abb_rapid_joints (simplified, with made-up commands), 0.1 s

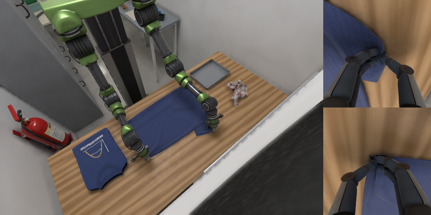R joints 6 19 82 12 -62 161, 646 -263 18, 0 0 -100, -98 -18 0, 0, tips 0 -12 146, 12 6 147, -12 5 147. L joints 1 40 47 11 -48 162, 760 216 20, 0 0 -100, 98 -21 0, 1, tips 0 13 146, 12 -6 147, -12 -4 148. Torso joints 620. Base. Camera 960 -251 1049, -46 25 -85, 59 81 -8
T_ROB_R: MoveAbsJ [6.2,18.5,81.7,11.9,-61.8,161.4], v10, fine, tool0;
T_ROB_R: g_MoveTo 0.3;
T_ROB_R: Set_thumb [0.0,-11.9,146.0];
T_ROB_R: Set_index [11.5,6.0,146.7];
T_ROB_R: Set_middle [-11.5,5.1,147.0];
T_ROB_L: MoveAbsJ [1.0,39.9,47.0,11.4,-48.0,162.5], v10, fine, tool0;
T_ROB_L: g_MoveTo 1.1;
T_ROB_L: Set_thumb [0.0,13.5,146.1];
T_ROB_L: Set_index [11.5,-5.8,147.2];
T_ROB_L: Set_middle [-11.5,-3.7,147.8];
Set_torso [620.2];
Set_base [0.0,0.0,0.0];

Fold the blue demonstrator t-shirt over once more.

T_ROB_R: MoveAbsJ [6.2,18.6,81.0,11.9,-61.4,161.4], v30, fine, tool0;
T_ROB_R: g_MoveTo 0.0;
T_ROB_R: Set_thumb [0.0,-10.3,145.1];
T_ROB_R: Set_index [11.5,1.5,146.6];
T_ROB_R: Set_middle [-11.5,6.1,147.0];
T_ROB_L: MoveAbsJ [1.0,40.2,45.9,11.6,-47.4,162.3], v50, fine, tool0;
T_ROB_L: g_MoveTo 0.0;
T_ROB_L: Set_thumb [0.0,-10.5,133.1];
T_ROB_L: Set_index [11.5,11.2,137.2];
T_ROB_L: Set_middle [-11.5,16.3,136.8];
Set_base [0.2,-0.2,0.0];
